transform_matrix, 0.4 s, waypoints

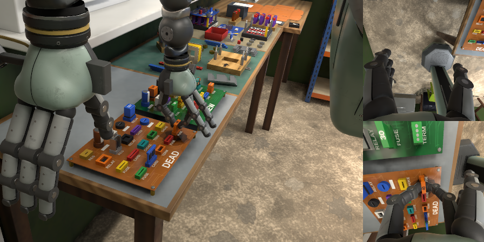R 421 -166 31, -9 0 -100, -100 3 9, 0, tips 0 -10 144, 23 87 141, 0 7 146, -23 87 141. L 399 269 216, 0 0 -100, 0 -100 0, 126, tips 0 76 145, 23 -74 147, 0 -74 147, -23 -74 147. Base. Camera 179 535 471, 27 -82 -51, -93 -36 8
right matrix: -0.029 -0.996 -0.089 0.421 -1.000 0.030 -0.004 -0.166 0.006 0.089 -0.996 0.031; gripper: 0.000; thumb: 0.000 -0.010 0.144; index: 0.023 0.087 0.141; middle: 0.000 0.007 0.146; ring: -0.023 0.087 0.141
left matrix: 1.000 0.001 -0.003 0.399 0.001 -1.000 0.000 0.269 -0.003 0.000 -1.000 0.216; gripper: 0.126; thumb: 0.000 0.076 0.145; index: 0.023 -0.074 0.147; middle: 0.000 -0.074 0.147; ring: -0.023 -0.074 0.147
base: 0.000 0.000 0.000

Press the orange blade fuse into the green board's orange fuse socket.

right matrix: -0.029 -0.996 -0.087 0.421 -1.000 0.030 -0.003 -0.165 0.006 0.087 -0.996 0.036; thumb: 0.000 0.021 0.123; index: 0.023 0.085 0.142; middle: 0.000 -0.037 0.109
left matrix: 1.000 0.001 -0.002 0.399 0.001 -1.000 0.000 0.270 -0.002 0.000 -1.000 0.216
